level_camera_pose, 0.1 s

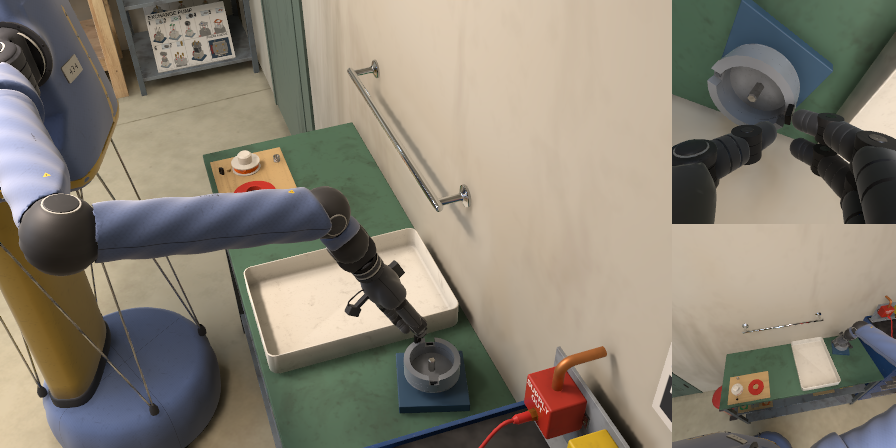R 72 1145 1052, 44 90 4, -47 20 86, 13, tips 0 -19 177, 15 17 178, -15 17 178. Base. Camera 1281, -5 64 77, 100 7 0
R518786513544590504453520586013t500500500i500500500m500500500 B500500500

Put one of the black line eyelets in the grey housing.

R518786512546588513462506592013m500499500
